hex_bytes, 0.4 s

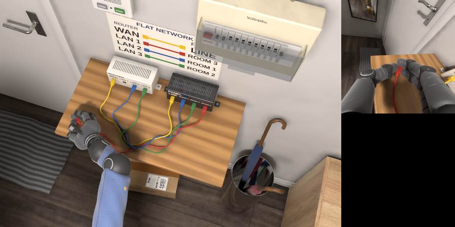R -366 1384 582, -50 56 66, 61 -31 73, 1, tips 0 -11 176, 15 6 176, -15 18 178. Base. Camera 1432, 0 91 40, 100 0 0

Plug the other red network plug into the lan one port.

88091173164571C8EAFFF800800800800800800800800800800800800
